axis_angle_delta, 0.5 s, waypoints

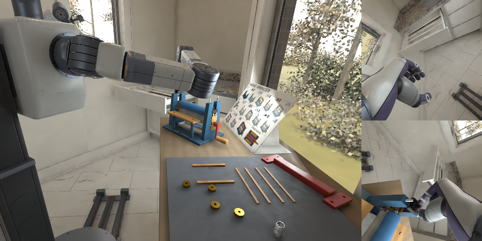R 635 -202 1059, 37 -12 -92, 32 95 1, 3, tips 15 32 125, 16 57 126, 7 45 63, -10 43 56, -22 42 51. L 471 350 1219, 0 0 -100, -98 -20 0, 42, tips 15 -18 125, 21 -75 125, 4 -76 125, -12 -76 122, -27 -78 109. Base. Camera -301 -707 1258, 83 43 -35, 47 -88 4

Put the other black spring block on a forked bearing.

right position: 0.1 -0.1 -0.6; rotation: -0.20 -0.98 0.00 0.5; gripper: 0.0; thumb: 0.1 1.4 -0.4; index: 0.2 -1.4 -0.5; middle: 0.0 0.0 0.0; ring: 0.0 0.0 0.0; little: 0.0 0.0 0.0
left position: 0.0 0.0 0.0; gripper: 4.2; thumb: 0.0 0.1 0.0; index: 0.0 0.1 0.1; ring: 0.0 0.0 0.0
base: 0.0 0.0 0.0
